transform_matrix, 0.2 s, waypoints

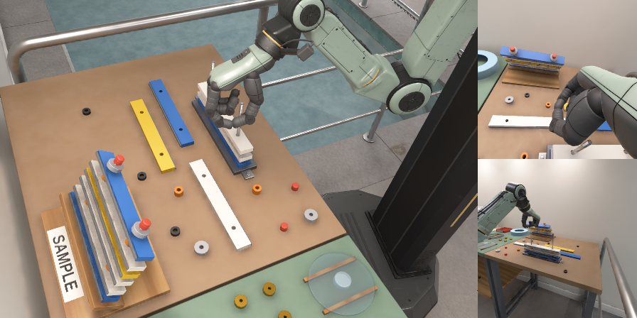R 559 69 168, 4 37 -93, 100 -9 0, 0, tips 22 47 129, 25 63 131, 8 52 89, -13 48 80. Base. Camera 733 692 812, -20 -63 -75, -98 20 9
matrix: 0.086 0.995 0.040 0.559 0.924 -0.095 0.372 0.069 0.374 0.005 -0.928 0.168; gripper: 0.000; thumb: 0.022 0.047 0.129; index: 0.025 0.063 0.131; middle: 0.008 0.052 0.089; ring: -0.013 0.048 0.080
base: 0.000 0.000 0.000

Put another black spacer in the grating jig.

matrix: 0.094 0.995 0.043 0.562 0.923 -0.103 0.371 0.073 0.374 0.005 -0.928 0.164; thumb: 0.022 0.045 0.128; index: 0.025 0.064 0.130; middle: 0.008 0.052 0.088; ring: -0.013 0.048 0.079
